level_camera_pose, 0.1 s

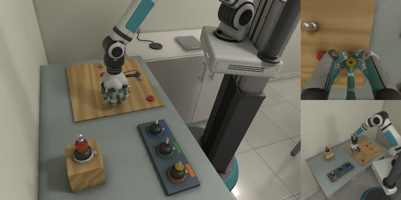R -104 625 737, 0 100 0, -56 0 -83, 21, tips 0 -20 147, 19 -6 147, 11 15 146, -10 15 147, -17 -5 147. Base. Camera 668, 5 64 77, 100 -8 0
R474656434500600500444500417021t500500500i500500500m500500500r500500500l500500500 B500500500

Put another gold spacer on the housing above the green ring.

R477649431500600500444500417007t500511494i484506491m491487492r510484490l517505490
